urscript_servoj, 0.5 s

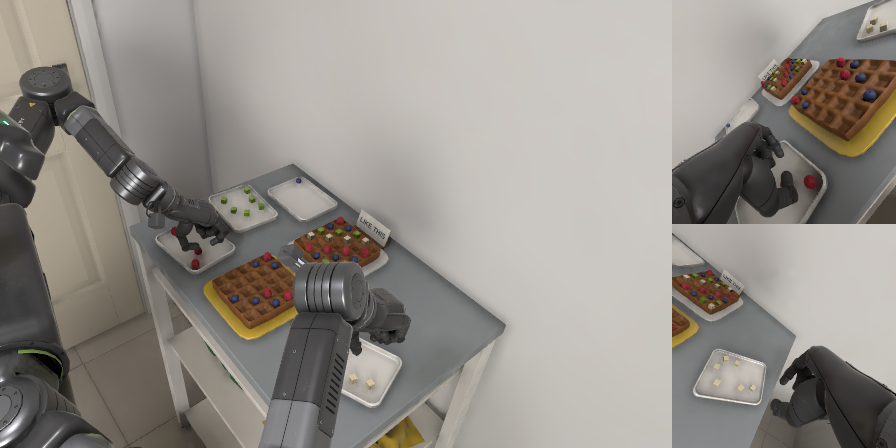R joints 111 66 -82 111 -98 77 -144, 492 -281 174, 0 1 -100, 98 18 0, 12, tips 15 27 125, 15 66 126, 6 44 74, -10 40 66, -22 39 60. L joints 120 60 -118 140 53 -66 81, 398 185 37, 4 0 -100, -99 15 -4, 11, tips 18 -28 106, 18 -65 108, 6 -43 74, -10 -41 66, -21 -39 60. Torso joints 235. Base. Camera 145 -672 827, 44 63 -63, 85 -53 6
servoj([1.9303, 1.1495, -1.4384, 1.9338, -1.7053, 1.3520, -2.5079]) # right
rq_move(222) # right
set_thumb([0.015, 0.027, 0.125]) # right
set_index([0.015, 0.066, 0.126]) # right
set_middle([0.006, 0.044, 0.074]) # right
set_ring([-0.010, 0.040, 0.066]) # right
set_little([-0.022, 0.039, 0.060]) # right
servoj([2.0929, 1.0522, -2.0558, 2.4516, 0.9268, -1.1601, 1.4172]) # left
rq_move(226) # left
set_thumb([0.018, -0.028, 0.106]) # left
set_index([0.018, -0.065, 0.108]) # left
set_middle([0.006, -0.043, 0.074]) # left
set_ring([-0.010, -0.041, 0.066]) # left
set_little([-0.021, -0.039, 0.060]) # left
set_torso([0.235])
set_base([0.000, 0.000, 0.0000])

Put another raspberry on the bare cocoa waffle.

servoj([1.9308, 1.1485, -1.4387, 1.9342, -1.7063, 1.3533, -2.5071]) # right
set_thumb([0.015, 0.028, 0.124]) # right
set_little([-0.021, 0.039, 0.060]) # right
servoj([2.0959, 1.2211, -2.0986, 2.4496, 0.9480, -1.0119, 1.1319]) # left
rq_move(225) # left
set_thumb([0.018, -0.029, 0.106]) # left
set_index([0.017, -0.065, 0.108]) # left
